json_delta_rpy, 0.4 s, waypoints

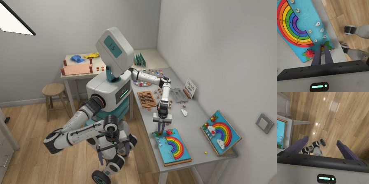R 330 -420 232, 0 0 -100, -64 -77 0, 128. L 445 12 52, 1 -1 -100, -95 -32 0, 14. Base. Camera 667 -861 1064, -34 73 -59, 90 44 2

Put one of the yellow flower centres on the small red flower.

{"right": {"position": {"x": 0.4, "y": 0.1, "z": 0.4}}, "left": {"position": {"x": -0.4, "y": 0.4, "z": 5.1}, "rotation": {"roll": 0.1, "pitch": 0.2, "yaw": 0.0}, "grip": 0.00}, "base": {"forward": 0.1, "left": 0.0, "turn_left": 0.0}}
